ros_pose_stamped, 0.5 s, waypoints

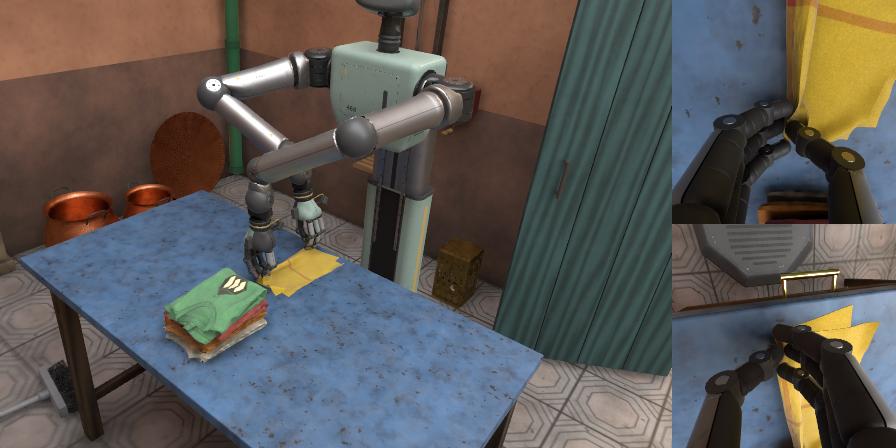R 283 -69 831, 0 25 -97, 0 97 25, 0, tips 0 -9 145, 23 -1 144, 0 8 149, -23 -2 146. L 506 -66 833, -1 1 -100, 0 100 1, 0, tips 0 10 145, 23 -1 146, 0 -7 148, -23 2 145. Base. Camera 1414 865 1716, -70 -52 -48, -62 78 6
right_pose: {position: {x: 0.2826, y: -0.0695, z: 0.8309}, orientation: {x: -0.002, y: -0.992, z: -0.125, w: 0.002}}
right_gripper: {position: 0.0000}
right_thumb: {thumb_x: 0.0000, thumb_y: -0.0092, thumb_z: 0.1451}
right_index: {index_x: 0.0230, index_y: -0.0014, index_z: 0.1444}
right_middle: {middle_x: 0.0000, middle_y: 0.0075, middle_z: 0.1487}
right_ring: {ring_x: -0.0230, ring_y: -0.0018, ring_z: 0.1460}
left_pose: {position: {x: 0.5057, y: -0.0655, z: 0.8325}, orientation: {x: 0.002, y: -1.000, z: -0.005, w: 0.006}}
left_gripper: {position: 0.0000}
left_thumb: {thumb_x: 0.0000, thumb_y: 0.0104, thumb_z: 0.1447}
left_index: {index_x: 0.0230, index_y: -0.0011, index_z: 0.1455}
left_middle: {middle_x: 0.0000, middle_y: -0.0072, middle_z: 0.1479}
left_ring: {ring_x: -0.0230, ring_y: 0.0018, ring_z: 0.1446}
base: {forward: 0.0000, left: 0.0000, turn_left: 0.000}

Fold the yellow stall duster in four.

right_pose: {position: {x: 0.2831, y: -0.0713, z: 0.8292}, orientation: {x: -0.003, y: -0.992, z: -0.125, w: 0.002}}
right_thumb: {thumb_x: 0.0000, thumb_y: 0.0013, thumb_z: 0.1403}
right_index: {index_x: 0.0230, index_y: -0.0009, index_z: 0.1443}
right_middle: {middle_x: 0.0000, middle_y: -0.0041, middle_z: 0.1437}
right_ring: {ring_x: -0.0230, ring_y: -0.0054, ring_z: 0.1443}
left_pose: {position: {x: 0.5059, y: -0.0672, z: 0.8312}, orientation: {x: 0.001, y: -1.000, z: -0.004, w: 0.005}}
left_thumb: {thumb_x: 0.0000, thumb_y: 0.0004, thumb_z: 0.1403}
left_index: {index_x: 0.0230, index_y: 0.0009, index_z: 0.1443}
left_middle: {middle_x: 0.0000, middle_y: 0.0028, middle_z: 0.1446}
left_ring: {ring_x: -0.0230, ring_y: 0.0021, ring_z: 0.1444}
base: {forward: 0.0000, left: 0.0001, turn_left: 0.000}
